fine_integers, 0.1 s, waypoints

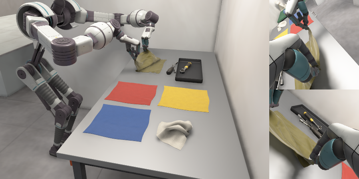R 686 -30 964, 13 3 -99, 97 18 13, 0, tips 12 56 149, 27 61 153, 9 56 79. L 714 208 958, 1 0 -100, 1 100 0, 0, tips 22 -49 151, 25 -68 153, 9 -55 79. Base. Camera 1040 -1446 1435, -22 87 -44, 97 24 0
68555,-3023,96389,19539,23505,1571,0,1215,5632,14943,2652,6128,15296,887,5580,7860,71412,20830,95839,224,31354,-54,0,2243,-4930,15106,2531,-6846,15299,903,-5539,7908,0,0,0

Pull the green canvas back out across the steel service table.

67905,-2876,96256,19545,23532,1494,0,2455,8095,13849,3097,3456,13822,884,5569,7906,70643,21055,96081,346,31379,-97,0,2372,-6545,14494,2767,-5240,14664,902,-5539,7935,-42,65,2
